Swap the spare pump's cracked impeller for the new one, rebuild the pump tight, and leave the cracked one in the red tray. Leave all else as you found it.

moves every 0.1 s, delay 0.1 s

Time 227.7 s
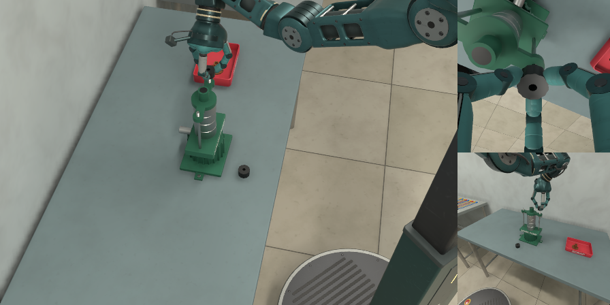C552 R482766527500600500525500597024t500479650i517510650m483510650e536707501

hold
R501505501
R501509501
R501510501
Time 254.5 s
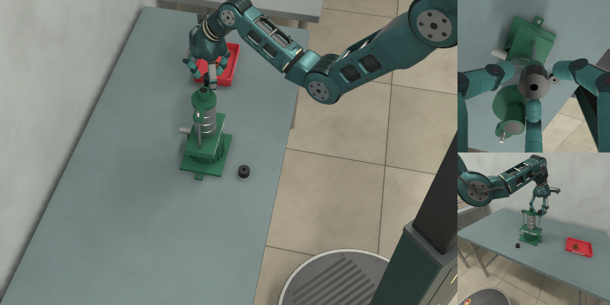C552 R482772527500600500596500472047t500468653i527516652m472516652e551729484

R501500500500455500500
R500501501500448500500
R499500502500445500500
R499500501500445500500
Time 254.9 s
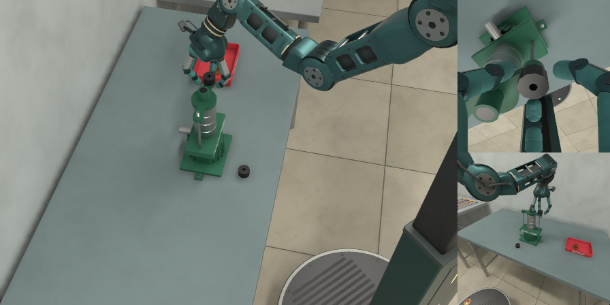C552 R483772527500600500587499549047t500468653i527516653m472516652e547723492

R500499501500444500500
R500499501500446500500t500504500i497498500m503499500
R499499500499453500500t500510500i492495500m507496500
R499500499499466500500t500513500i489494500m510494500
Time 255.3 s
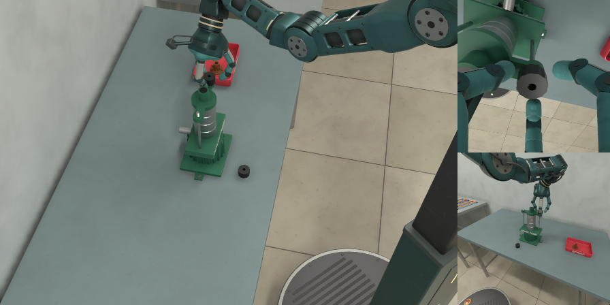C552 R482772528500600500528500596041t500472653i525514653m474515652e537708501

R500500499500496500500t500506500i491495500m510494500
R501500499500526500500i495497500m504497500
R501500500500545500500t500508496i493496496m507496496
R501501500500553500500t500520491i479488487m520488488
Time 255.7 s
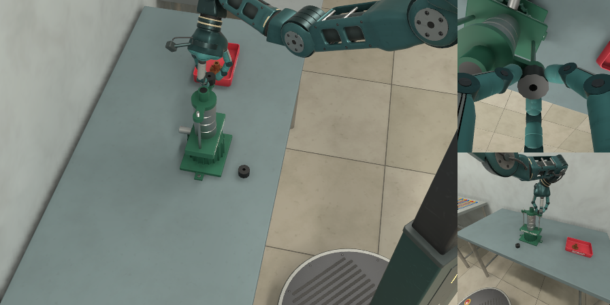C552 R482771527500600500541500591029t500477653i519511653m480511653e538710500

R501501500500555500500t500529484i469482477m530482478
R501500500500556500500t500530483i467481475m532481476
R501500499501557501500t500531482i466480474m534480475
R501499499501555501500t500522488i475485483m525485484
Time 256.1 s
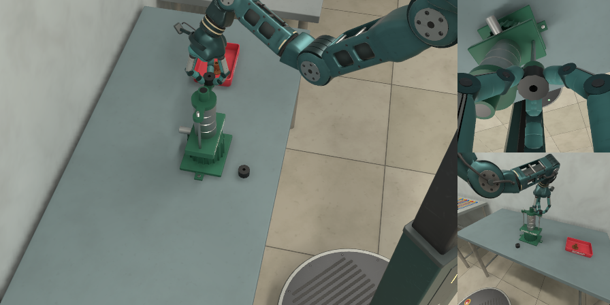C552 R482772527501600500598499521024t500480652i517510652m482511651e549726489

R500499499501548501500t500506498i492495497m508495497
R500499500500534500500t500499500i501500500m499500500
R500499500500504500500t500498500m499501500
R500500500501475500500t500498500i501501500m498501500
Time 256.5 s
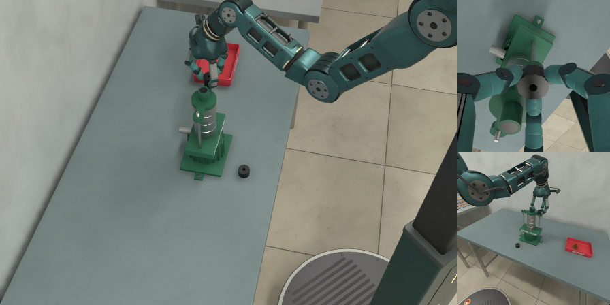C552 R482772527500600500598500478029t500477653i519511652m480511652e551729485

R500500500501456500500t500498499i501501499
R500500500500448500500t500494500i505503500m495503500
R500500501500445500500t500491499i509505499m493504500
R500500502500445500500t500493500i508505500
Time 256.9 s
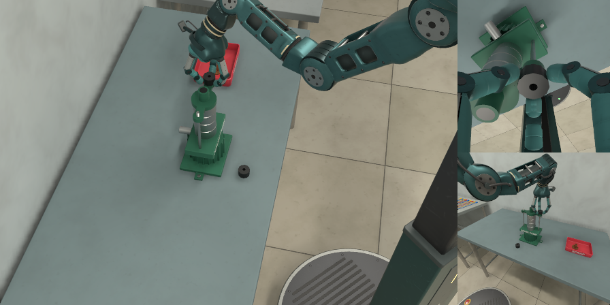C552 R483772527500600501587499549039t500471652i523514652m476514652e547723492

R499500501499445500500i505503500
R499499501499446500500t500504500i497498500m503498500
R499499500500452501500t500510500i491495500m509495500
R500499499500466501500t500511500i491495500m510494500
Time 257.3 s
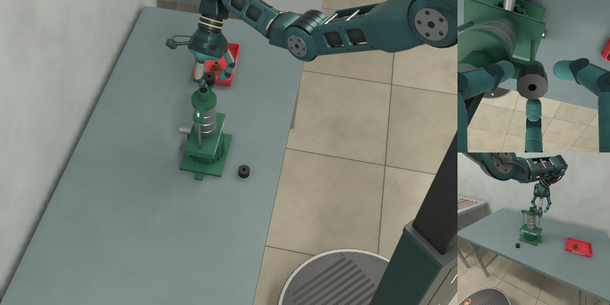C552 R482772528500600500535500594044t500470652i526515652m474515652e539712499

R500500499500497500500t500510500i491495500m508495500
R500500500500526499500t500508497i490494496m511494495
R501500500500544500500t500519490i477487486m525486484
R501501500500553500500t500529481i466480472m536479470
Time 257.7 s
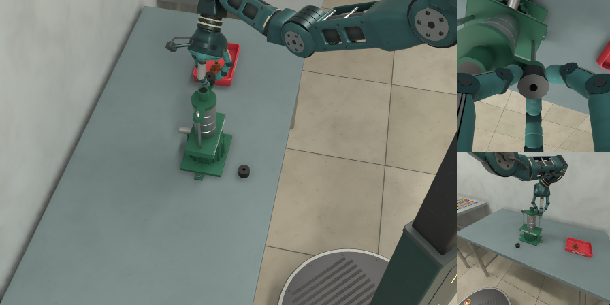C552 R482772527500600501550499587026t500478652i518511652m482511652e540714499

R500500500500556500500t500527484i468482476m533481475
R500499500500556500500t500529482i466480472m535479471
R500499500501556501500
R500499500501554501500t500521489i474485483m527484482
